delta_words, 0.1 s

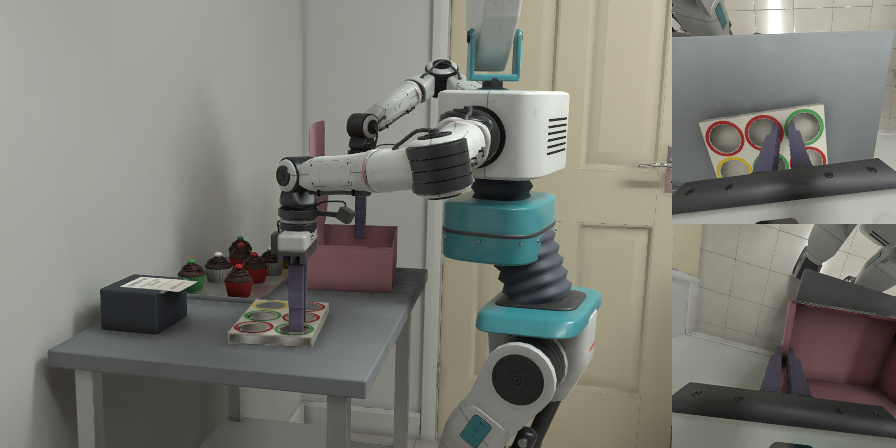R 62 338 1859, -1 100 0, -11 0 -99, 9. L -63 396 1300, 0 100 -1, -12 -1 -99, 15. Base. Camera 418, 0 17 99, 100 -1 0

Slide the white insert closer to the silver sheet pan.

R right 14 away 34 tipaway 0 close 2 L right 18 away 35 tipaway 1 cw 4 tipright 1 close 1 B500500500
